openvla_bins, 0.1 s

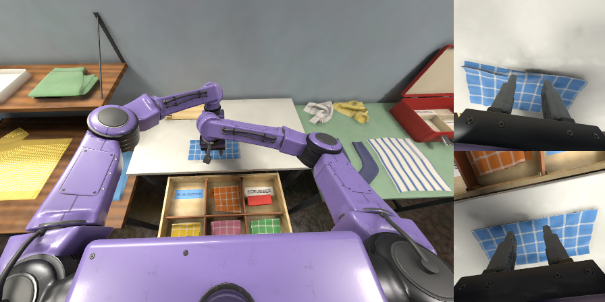R -55 7 677, 0 42 91, -100 3 -2, 46. L -58 -85 733, 1 63 78, 100 -3 2, 43. Base. Camera 749, 0 -53 -85

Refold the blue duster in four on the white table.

128 129 131 128 128 128 124 128 130 130 128 128 128 117 128 128 128
